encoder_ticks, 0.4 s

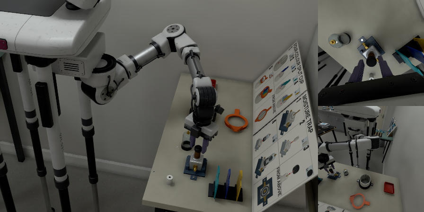R joints -51 108 87 123 -107 -83 -133, 632 -81 104, 0 1 -100, 89 -46 0, 39. Torso joints 618. Base. Camera 635 -1119 1037, -12 80 -59, 98 18 4
1464,3279,3038,3442,831,1102,535,39,618,0,0,2048

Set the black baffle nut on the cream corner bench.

1469,3217,3007,3440,864,1045,1107,39,618,0,0,2048
